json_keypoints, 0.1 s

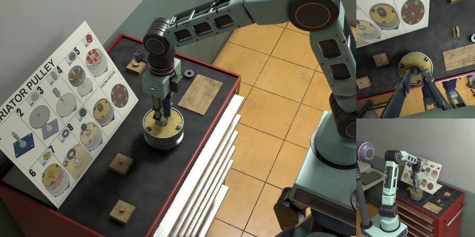R 489 128 109, 0 1 -100, 0 -100 -1, 28. Base. Camera 89 809 1085, 29 -55 -78, -89 -46 0
{"arm": {"points": [488.5, 126.8, 229.2, 488.7, 151.3, 109.3, 488.6, 103.7, 109.0]}, "base": [0.0, 0.0, 0.000]}

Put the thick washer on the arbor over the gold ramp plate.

{"arm": {"points": [488.3, 126.8, 224.2, 488.7, 146.7, 104.3, 488.6, 108.3, 104.1]}, "base": [-0.1, 0.2, 0.000]}
